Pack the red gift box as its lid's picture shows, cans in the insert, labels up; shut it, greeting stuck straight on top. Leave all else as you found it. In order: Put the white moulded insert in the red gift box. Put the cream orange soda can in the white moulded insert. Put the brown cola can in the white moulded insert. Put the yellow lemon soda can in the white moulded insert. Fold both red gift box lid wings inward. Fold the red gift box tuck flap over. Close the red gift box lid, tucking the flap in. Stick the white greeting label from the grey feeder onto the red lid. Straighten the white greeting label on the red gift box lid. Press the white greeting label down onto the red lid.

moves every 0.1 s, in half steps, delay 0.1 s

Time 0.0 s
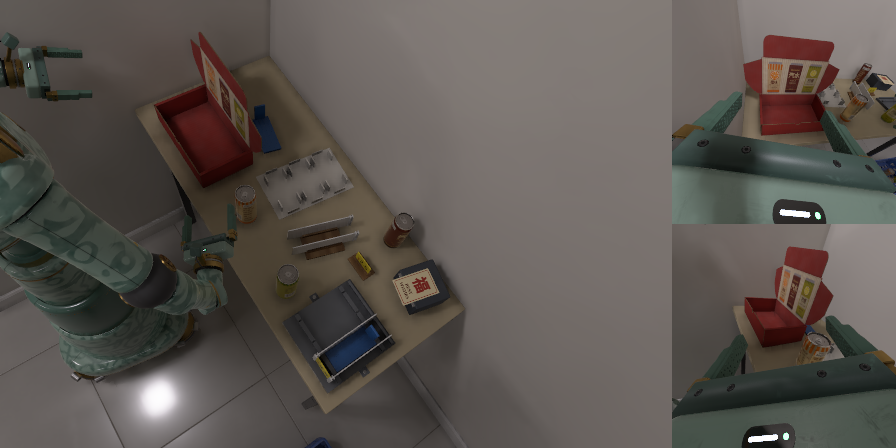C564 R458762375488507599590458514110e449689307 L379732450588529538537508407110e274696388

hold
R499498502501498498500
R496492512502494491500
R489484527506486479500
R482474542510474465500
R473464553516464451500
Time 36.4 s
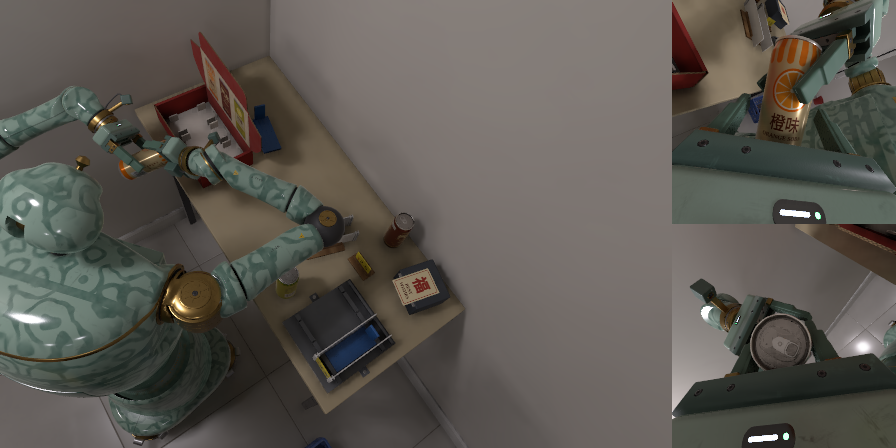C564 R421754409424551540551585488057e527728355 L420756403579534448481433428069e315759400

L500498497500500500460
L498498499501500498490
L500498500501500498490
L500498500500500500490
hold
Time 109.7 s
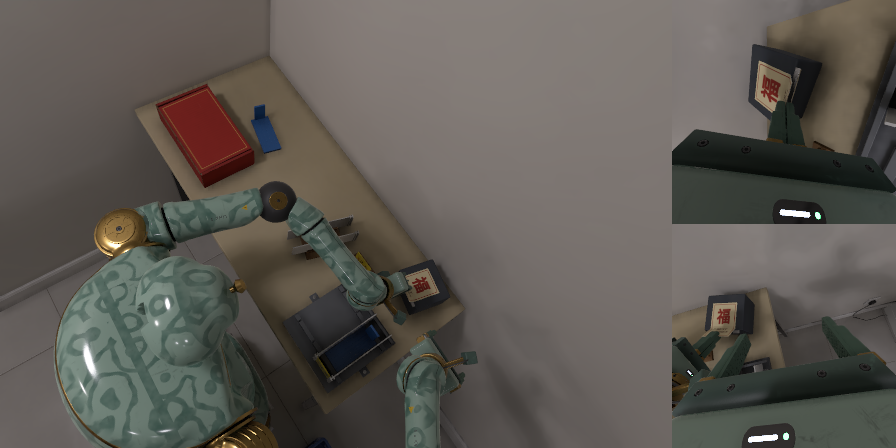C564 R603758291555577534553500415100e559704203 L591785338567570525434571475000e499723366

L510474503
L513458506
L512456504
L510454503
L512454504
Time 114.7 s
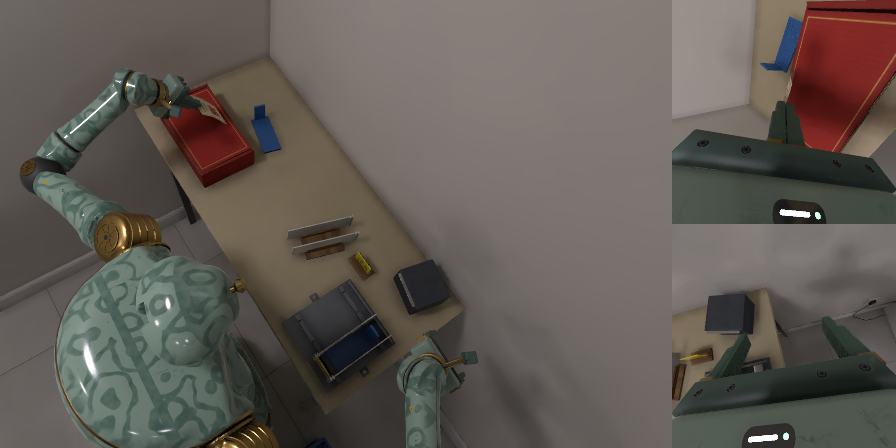C564 R603758291555577534553500415100e559704203 L441764459558571540442571460000e365747383

hold
L501500498
hold
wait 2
L500504500
L498510499
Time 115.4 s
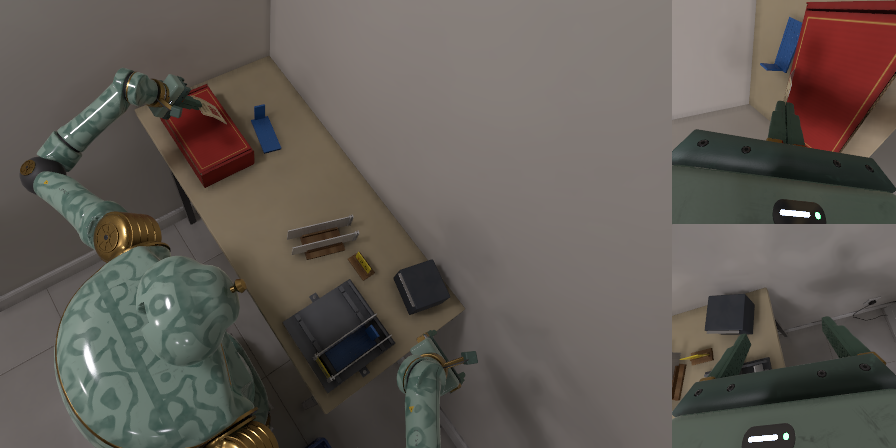C564 R603758291555577534553500415100e559704203 L441764459558571540442571460000e365747383

L498518499500498500500
L497524498
L494526495
L492524494501500498500
L486524489502500494500e494530472
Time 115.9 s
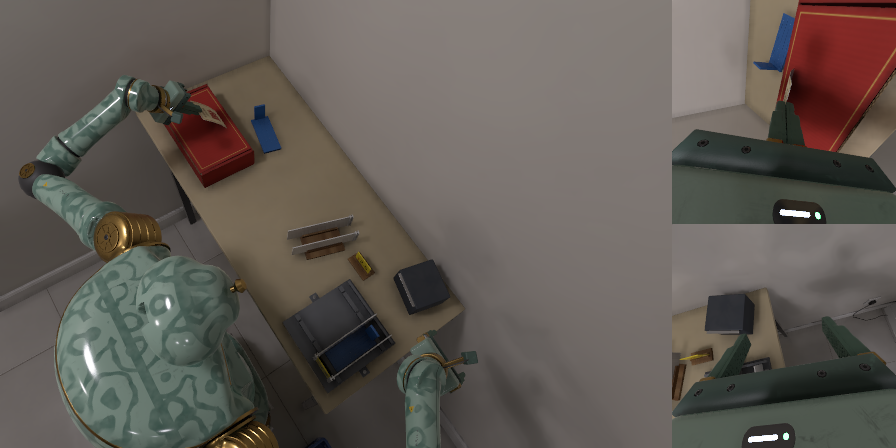C564 R603758291555577534553500415100e559704203 L440770458558570541442571460000e363749381

L481524485506500489500
L480526487509500489500
L480530487509500489500
L484532488508500486500
L486534489510500485500
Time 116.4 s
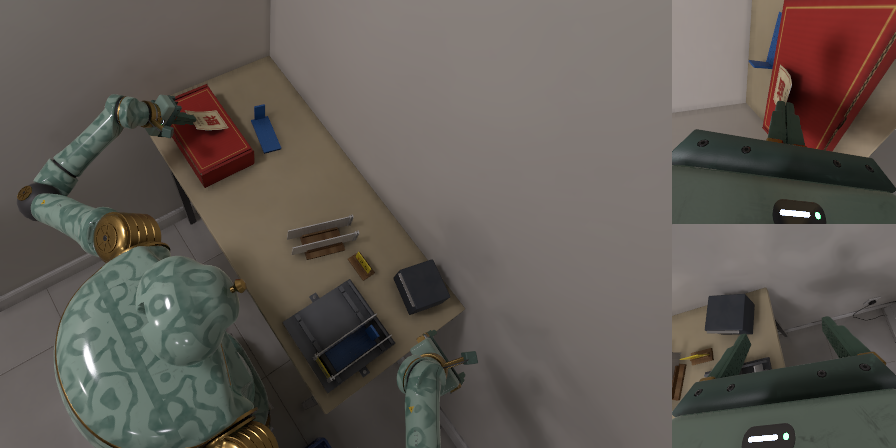C564 R603758291555577534553500415100e559704203 L435778455565561546450580465000e362759369

L489532491508500486500e496524461
L492528494507500488500e491506473
L495522496506500492500e492500481
L497518498505500494500e498504486
L496510499e499504492
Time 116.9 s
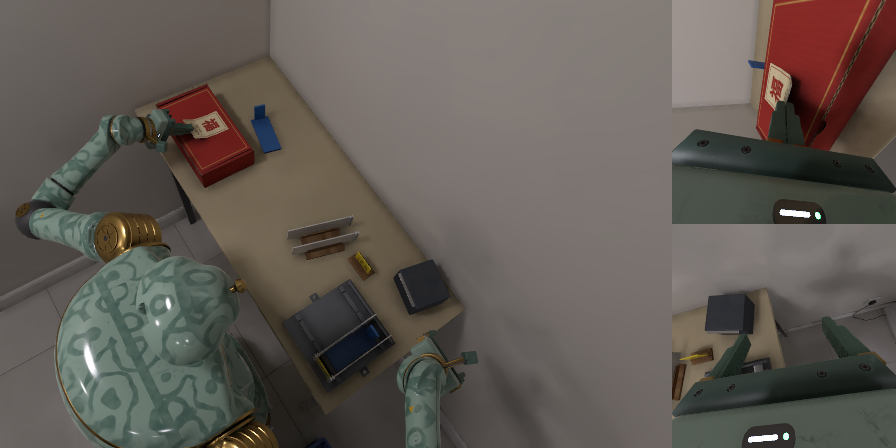C564 R603758291555577534553500415100e559704203 L434785453570551550459586471000e361763361

Le500502497
L500500500
hold
L500500500500500500514
L500498500e496492502
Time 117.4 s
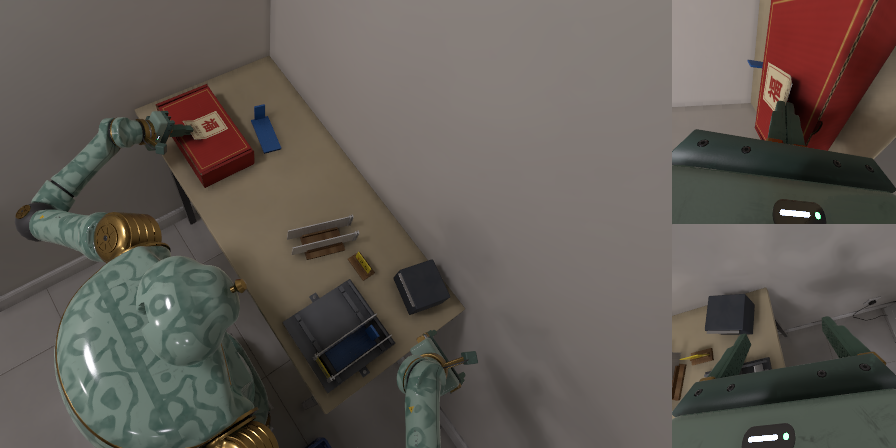C564 R603758291555577534553500415100e559704203 L433786453571550550459587471014e361763361

L498498499e490484500
L498492499e492482504
L497492498e492484501
L489488491e485476493
L482482488e480468489
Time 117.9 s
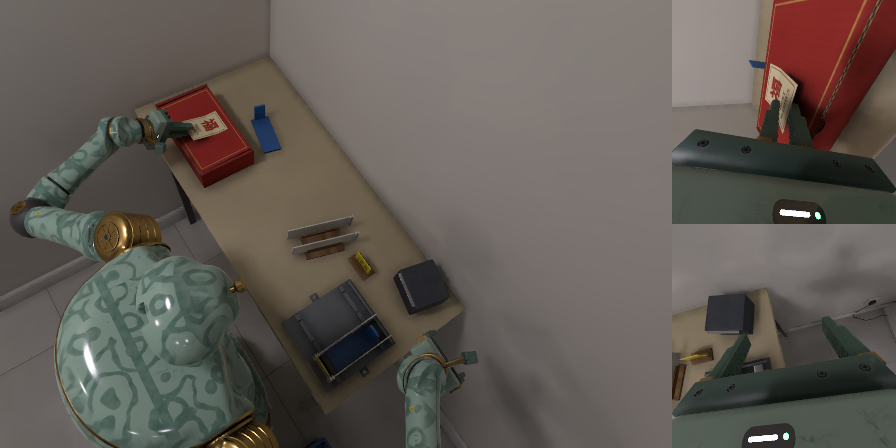C564 R603758291555577534553500415100e559704203 L433785453571550550459587471014e359760362

L489470494495504503500
L509464507488510506500
L542476528485516503500
L565490544484518500500
R499500502 L574500551487518497500e550482598
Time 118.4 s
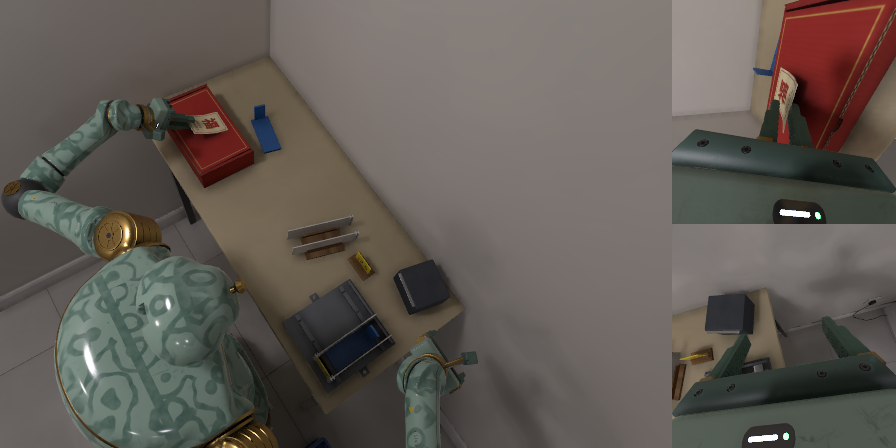C564 R603758291555577534553500415100e559704203 L439778457574556537454582467014e360748375

L573508550489518494500e557492589
L560516540492514494500
L543522529495508496500
L526524518498504499500
L513522510
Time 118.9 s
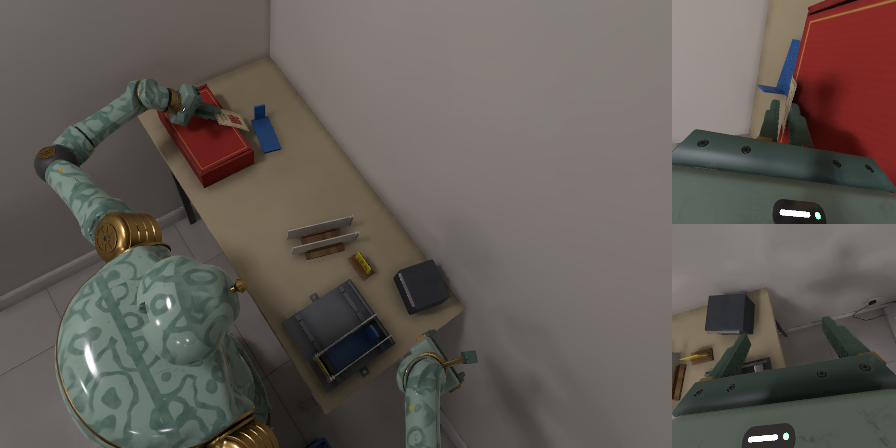C564 R603758291555577534553500415100e559704203 L453783467579556524453582467014e371746392

L502514504
L500504500
hold
hold
hold
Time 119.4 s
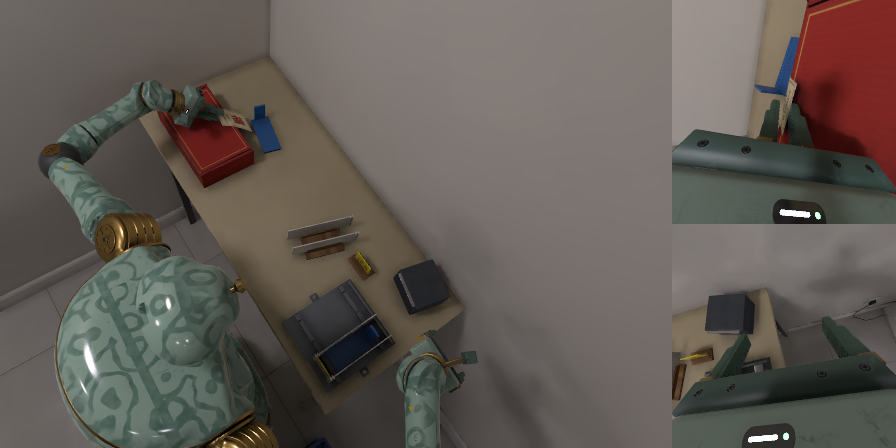C564 R603758291555577534553500415100e559704203 L454784468579556524453582467014e372746393

hold
L500502500
hold
L500502500
L498502499
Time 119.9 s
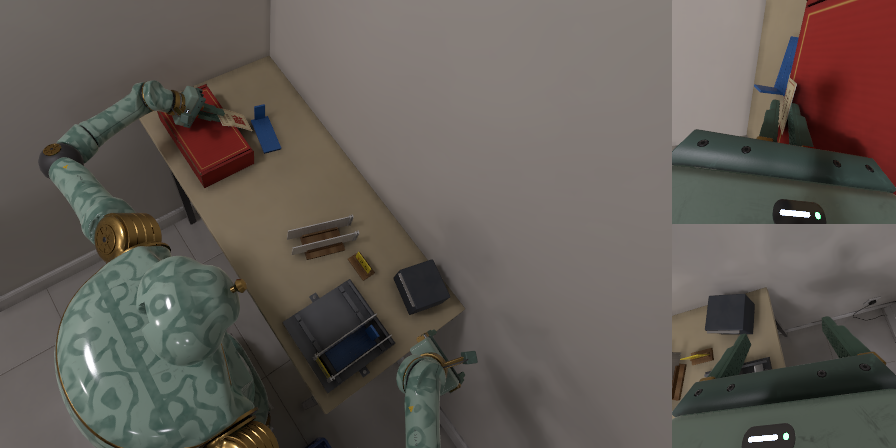C564 R603758291555577534553500415100e559704203 L454785468579556524453582467014e372746393

hold
L498502499
L500502500
L500502500
L500502500
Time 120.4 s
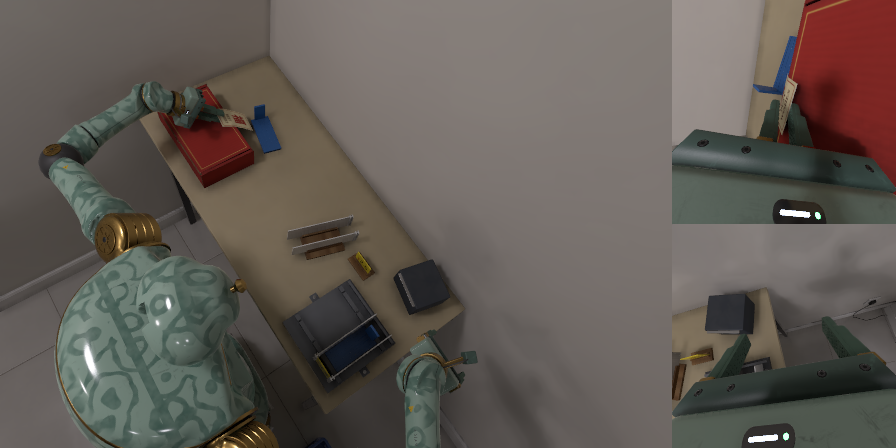C564 R603758291555577534553500415100e559704203 L454786468579556524453582467014e372747393

hold
L498502499
hold
L500500500
hold
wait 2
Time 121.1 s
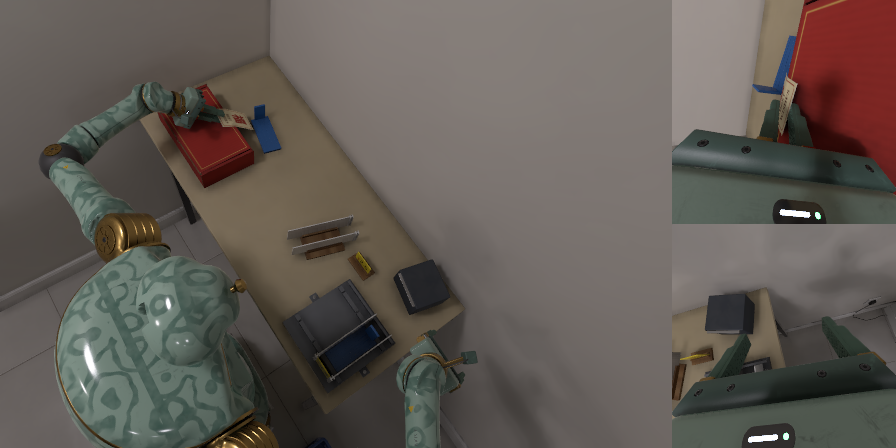C564 R603758291555577534553500415100e559704203 L454786468579556524453582467014e372747393

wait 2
L489500494
L478502485
L463502476
L452502467
L447502463
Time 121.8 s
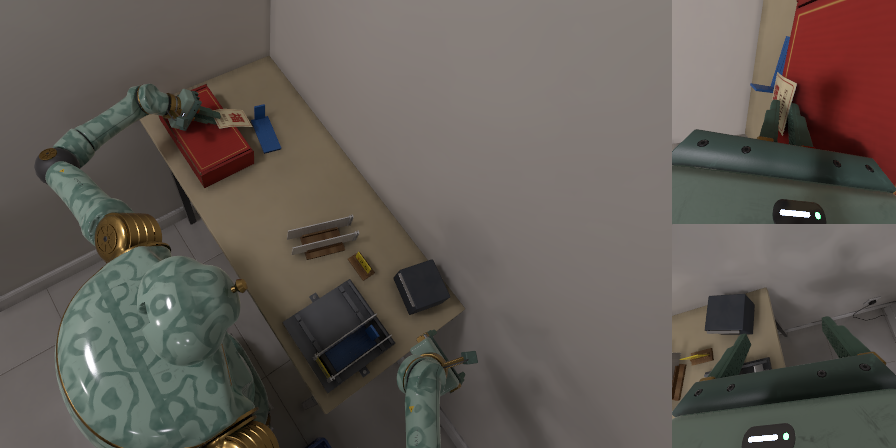C564 R603758291555577534553500415100e559704203 L449786464579555525453582467013e368748386

L446502462
L446502462e470510451
L449500464e475512452
L458498472
L469494478
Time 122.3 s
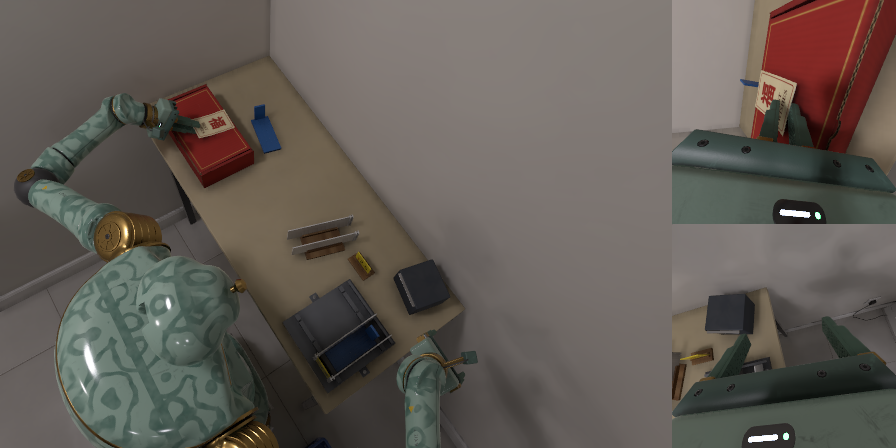C564 R603758291555577534553500415100e559704203 L435787454579556525453582467014e360751374

L478478483
L478456485
L475432483
L472418480e482474478
L474424482e488484483
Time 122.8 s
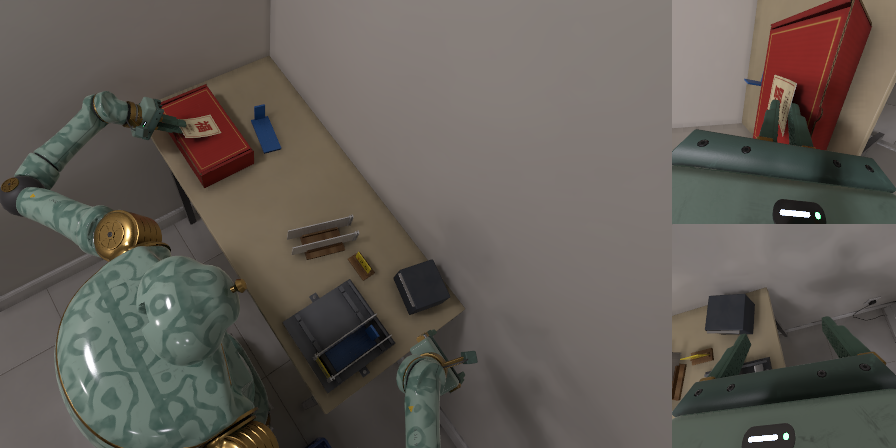C564 R603758291555577534553500415100e559704203 L428775449579556525453582467014e356745368

L480440484e490486484
L489466491
hold
hold
hold
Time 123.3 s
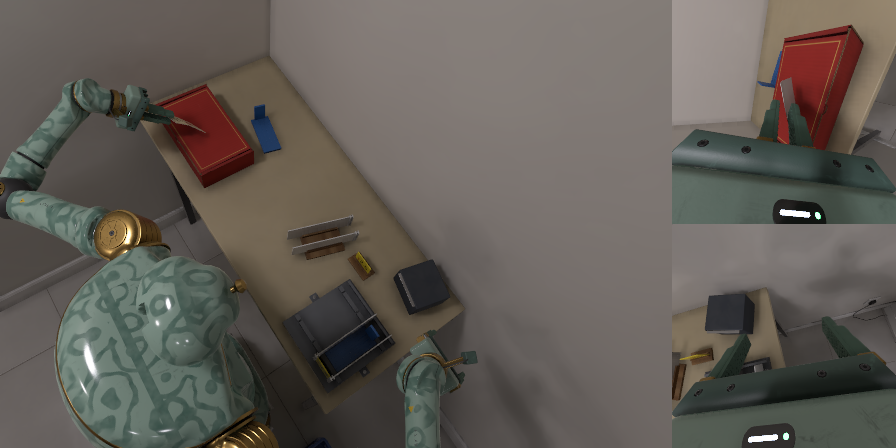C564 R603758291555577534553500415100e559704203 L424765447579556524453582467014e354743366

hold
hold
hold
hold
hold
